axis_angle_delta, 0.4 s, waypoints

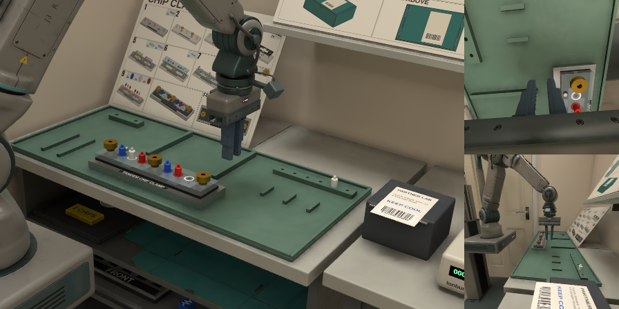R 506 -164 92, 0 1 -100, -100 5 0, 15. Camera -498 -769 620, 78 47 -42, 53 -85 4

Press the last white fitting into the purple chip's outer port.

position: 9.8 -13.2 -0.2; rotation: -0.93 -0.36 0.00 0.7
